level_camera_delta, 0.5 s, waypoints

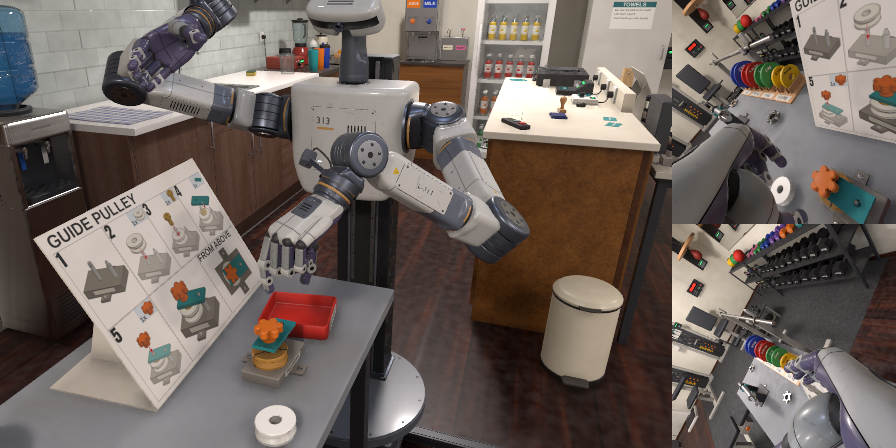R -271 68 875, 33 20 -92, -89 38 -23, 96, tips 15 -12 123, 21 106 124, 4 106 125, -13 107 122, -28 104 102. L -73 387 699, -10 99 -8, 76 13 64, 32, tips 15 -14 124, 15 -79 125, 6 -43 74, -10 -40 67, -21 -39 59. Camera 553, 0 39 92, 100 0 0

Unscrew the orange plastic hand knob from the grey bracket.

R500500500500500500500 L469519492510500488501t500500500i500500500m500500500r500500500l500500500
